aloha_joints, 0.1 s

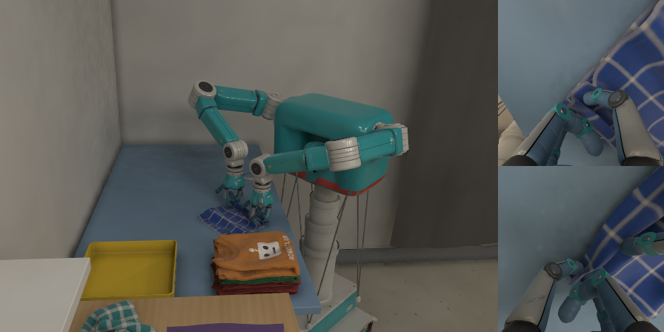R joints 100 48 -105 116 90 -60 90, 396 -148 16, 2 0 -100, 100 -8 2, 2, tips 0 -6 122, -17 0 79, 0 10 123, -98 0 106. L joints 98 24 -96 92 98 -68 -100, 413 8 13, -2 1 -100, 100 -9 -3, 18, tips 0 13 121, -17 0 79, 0 -18 123, -98 0 106. Torso joints 353. Base. Camera 1446 894 786, -68 -63 -38, -69 72 4
[1.717, 0.418, -1.671, 1.603, 1.702, -1.189, -1.747, 0.14, 0.000, 0.013, 0.121, -0.017, 0.000, 0.079, 0.000, -0.018, 0.123, -0.098, 0.000, 0.106, 1.749, 0.841, -1.839, 2.021, 1.577, -1.039, 1.570, 0.01, 0.000, -0.006, 0.122, -0.017, 0.000, 0.079, 0.000, 0.010, 0.123, -0.098, 0.000, 0.106, 0.353, 0.000, 0.000, 0.000]

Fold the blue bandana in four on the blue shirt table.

[1.715, 0.417, -1.672, 1.602, 1.702, -1.189, -1.748, 0.14, 0.000, 0.013, 0.120, -0.017, 0.000, 0.079, 0.000, -0.018, 0.123, -0.098, 0.000, 0.106, 1.749, 0.840, -1.839, 2.020, 1.577, -1.039, 1.569, 0.00, 0.000, 0.000, 0.118, -0.017, 0.000, 0.080, 0.000, 0.002, 0.119, -0.098, 0.000, 0.106, 0.353, 0.000, 0.000, 0.000]
